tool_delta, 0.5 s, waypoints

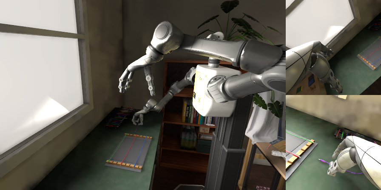R -33 672 1311, -6 94 -32, -98 0 19, 4, tips 17 36 122, 18 66 124, 6 47 80, -11 43 71. L -12 170 628, 0 100 0, 93 0 -37, 104, tips 9 10 133, 25 -112 135, 6 -113 135, -11 -113 131. Base. Camera 718, 1 29 96, 100 -2 0

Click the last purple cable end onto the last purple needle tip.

R516509534500499500501t500500500i500500500m500500500r500500500 L500500500 B500500501
